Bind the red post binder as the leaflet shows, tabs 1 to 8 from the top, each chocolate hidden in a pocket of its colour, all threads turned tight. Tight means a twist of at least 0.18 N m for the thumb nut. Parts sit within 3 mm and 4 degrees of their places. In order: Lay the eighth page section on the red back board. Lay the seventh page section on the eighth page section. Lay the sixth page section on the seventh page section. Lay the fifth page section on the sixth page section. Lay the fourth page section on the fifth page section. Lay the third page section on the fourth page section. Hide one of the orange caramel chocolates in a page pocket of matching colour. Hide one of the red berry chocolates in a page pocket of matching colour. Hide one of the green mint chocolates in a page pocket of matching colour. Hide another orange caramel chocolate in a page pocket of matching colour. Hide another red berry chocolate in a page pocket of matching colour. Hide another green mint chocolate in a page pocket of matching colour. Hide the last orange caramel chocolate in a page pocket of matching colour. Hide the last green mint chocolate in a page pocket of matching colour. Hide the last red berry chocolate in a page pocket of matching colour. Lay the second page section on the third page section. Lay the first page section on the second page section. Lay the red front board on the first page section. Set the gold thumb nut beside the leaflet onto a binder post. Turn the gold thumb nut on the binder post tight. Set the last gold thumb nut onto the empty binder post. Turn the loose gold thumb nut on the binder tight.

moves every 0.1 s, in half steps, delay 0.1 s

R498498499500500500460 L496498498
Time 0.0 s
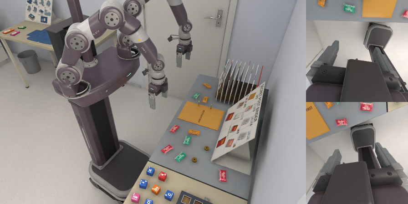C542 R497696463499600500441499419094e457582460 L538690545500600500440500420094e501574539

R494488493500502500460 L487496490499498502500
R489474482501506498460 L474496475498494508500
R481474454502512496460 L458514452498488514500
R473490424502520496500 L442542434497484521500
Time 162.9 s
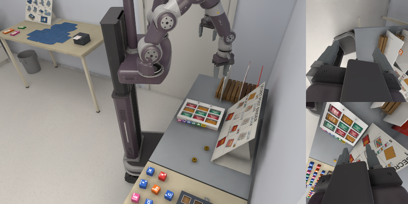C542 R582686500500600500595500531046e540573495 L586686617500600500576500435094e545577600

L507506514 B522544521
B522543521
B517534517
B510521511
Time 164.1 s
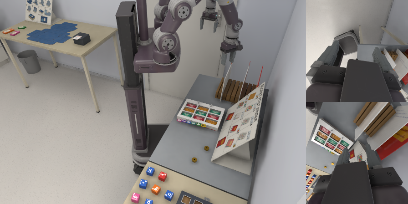C542 R599686532500600500592500539046e557573522 L594687648500600500581500441094e553577627

hold
hold
hold
R503502495499504497500
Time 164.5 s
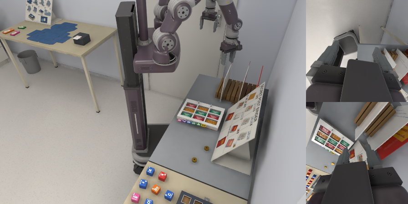C542 R598686531500600500592500539046e557573522 L593686648500600500581500441094e553576627

R507506485496510494500
R512510475493516490500
R519516467493522486500
R525520465496528480500
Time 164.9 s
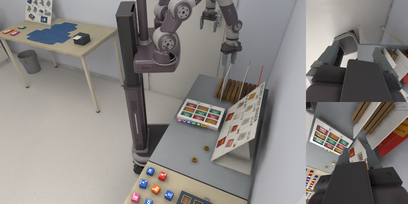C542 R600687529504600497595497532046e557574522 L593687648500600500581500441094e553576627

R528522467499534478500
R528522473505536476500
R526524481510536474500
R523524493520534476500
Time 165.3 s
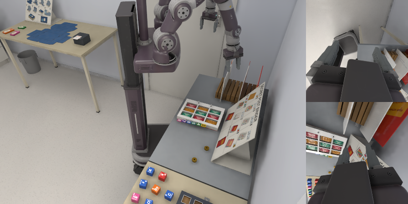C542 R607693522518598493598482508046e560577520 L593686648500600500581500441094e553576627

R521522507530532478500
R517522521537526482500e515520483
R506520531542522491500e515520481
R485518542546518501500e512520479
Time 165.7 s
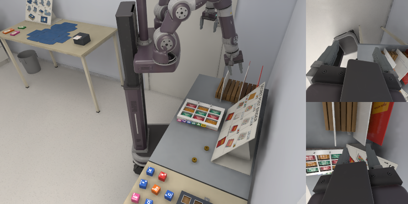C542 R612698523534594506593468480046e562581516 L593686648500600500581500441094e553576627

R470516541546516510500e507520479 Le500502500
R463512538541512517500e507518481 Le504500502
R458508534536510519500e509514484
R460506525527508519500e506512487 Le504500502
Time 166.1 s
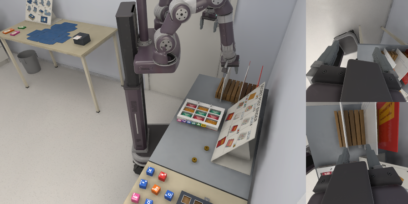C542 R607702532531590532590483460046e564586513 L593686648500600500581500441094e553577627

R469504519519504515500e504510491 Le504500502
R482500510511502509500
R492498503
hold
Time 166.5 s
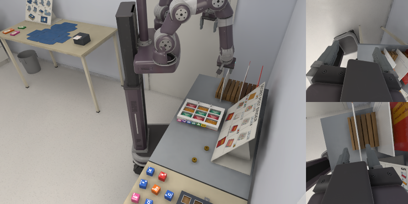C542 R601703537523587544589500454046e565587511 L593686648500600500581500441094e554576627

hold
R499498497501500498467 L497496497
L491488481497502503500
L483484461491504505500
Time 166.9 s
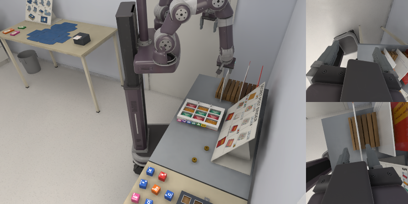C542 R601703537523587545589500454035e565587511 L593686648500600500581500441094e553576627

L474502433484506506500
L465528409478508510500
R498500499 L461542398477510511500
L456548394474512512500
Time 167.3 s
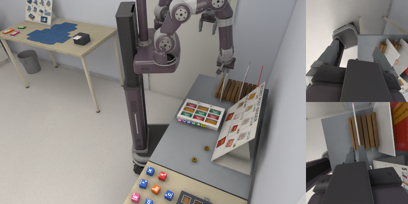C542 R601703537523586545589500454013e565587510 L588688634494599490578498438094e553575623

L456546394474512512500
L458546395474510512500
L456546394473510512500
L456546394473510512500
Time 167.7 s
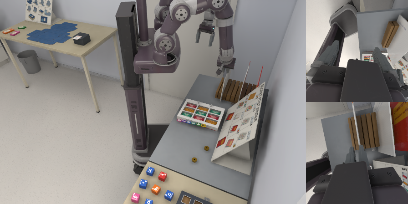C542 R601703537523587545589500454013e565588511 L579698611483595473573494432094e560581618

L456546394473510510500
L457548397473510510500
L457548397474510512500
L457548397474510512500
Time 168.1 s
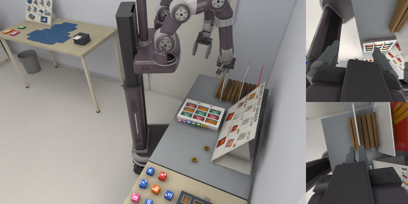C542 R601703537523587545589500454013e565588511 L570709588472586457568487428094e568593611

L457548397473510510500
L458546399473510510500
L458546404475510511500
L464548415478508510500
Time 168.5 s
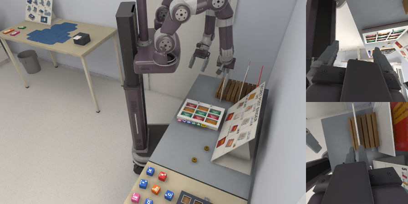C542 R601703537523587545589500454013e565588511 L561720565460574446564480426094e574609598

L475546440484504506500
R497498501 L485538467490502502500
Re502500501 L492522488e494530495
hold
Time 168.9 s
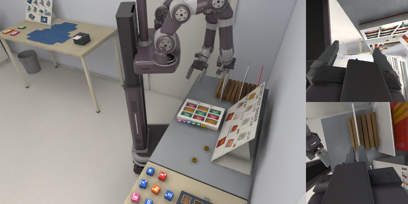C542 R601703536523586545589500454013e565588511 L556729551453565440561475425094e576624588

L497498501498498499500
hold
hold
hold
